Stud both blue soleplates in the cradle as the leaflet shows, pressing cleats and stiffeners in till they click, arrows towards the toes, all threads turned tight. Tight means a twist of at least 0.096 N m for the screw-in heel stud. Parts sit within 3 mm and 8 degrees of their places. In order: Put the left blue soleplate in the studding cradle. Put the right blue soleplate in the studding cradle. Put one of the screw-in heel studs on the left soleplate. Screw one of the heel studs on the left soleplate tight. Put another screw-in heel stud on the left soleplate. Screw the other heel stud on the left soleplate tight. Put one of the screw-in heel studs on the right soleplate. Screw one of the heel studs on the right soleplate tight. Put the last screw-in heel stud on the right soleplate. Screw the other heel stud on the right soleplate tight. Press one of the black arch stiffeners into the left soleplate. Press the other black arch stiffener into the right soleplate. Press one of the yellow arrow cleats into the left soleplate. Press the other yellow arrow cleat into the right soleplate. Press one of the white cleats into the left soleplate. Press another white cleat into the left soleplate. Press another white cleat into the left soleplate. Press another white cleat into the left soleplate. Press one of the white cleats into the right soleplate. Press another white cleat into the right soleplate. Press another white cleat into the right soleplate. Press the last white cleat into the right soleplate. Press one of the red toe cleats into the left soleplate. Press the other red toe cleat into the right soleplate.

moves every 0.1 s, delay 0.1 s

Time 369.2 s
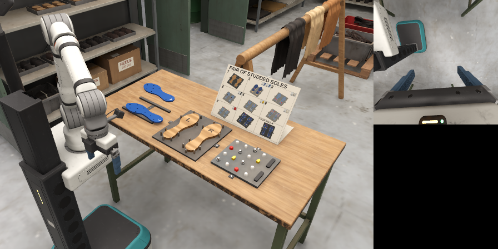C536 R432678439499600501581501442110e390593518

hold
B497500500
B488500500
B476500500
B467500500
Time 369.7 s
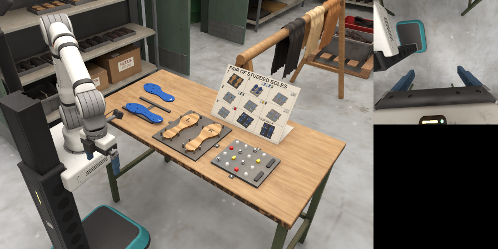C536 R431677437499600500581501442110e389593516

B461500500
B459500500
B462500500
B470500499
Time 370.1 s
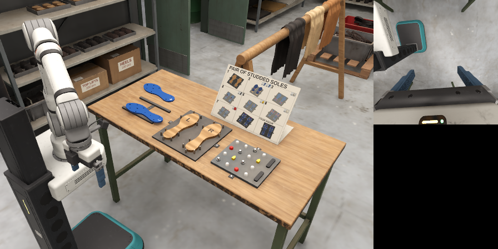C536 R420678422500600501581501442110e379593502

B480500499
B491500498
B497500491
B500500480
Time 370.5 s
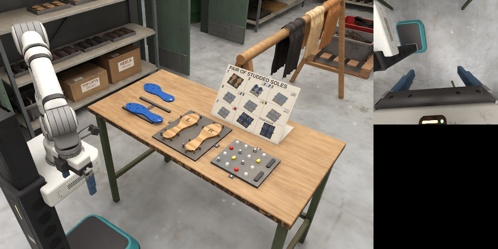C536 R418678418500600501581501442110e376593497

B500500465
R499500499 B501500450
B501501435
B501501421
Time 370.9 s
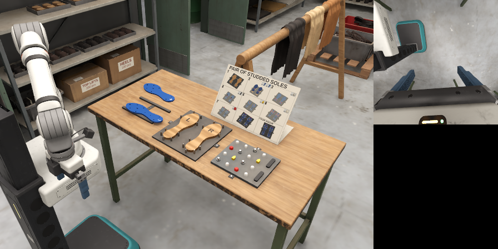C536 R412677414500600501577501437110e376593496

R499500500 B501502409
B501503400
B501504391
R500500500 B500506384
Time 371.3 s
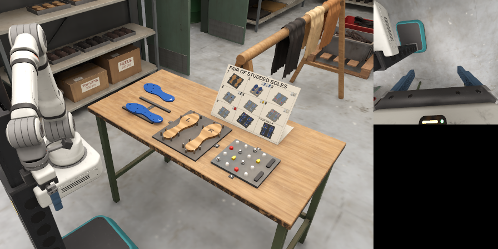C536 R397677405500600501565501424110e375593493

R498500499500501500500 B501507381
B502507380
B501510383
R500500501 B499514392
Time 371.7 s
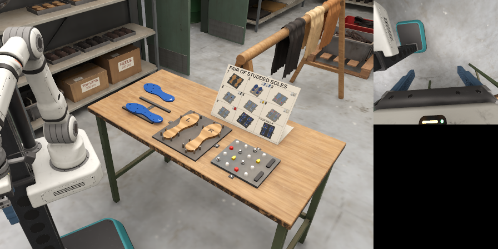C536 R374678397500600501544501410110e374593487

B500512396
B500513400
B496518420
B496517437
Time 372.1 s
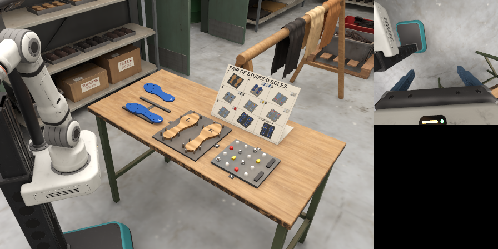C536 R348678396500600501522501402110e369593483

R501500500 B498516447
B498519464
R499499502500499500500 B498520481
hold
